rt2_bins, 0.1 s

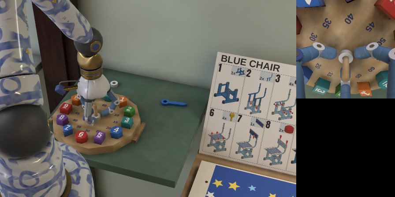R 433 17 28, -1 -2 -100, 100 4 -1, 32, tips 0 -24 132, 21 11 132, -20 11 132. Base. Camera -544 -453 935, 75 24 -62, 30 -95 0

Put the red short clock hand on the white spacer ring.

0 128 128 141 128 128 128 198 128 128 128 128 128 128 128 128 128 128 128 128
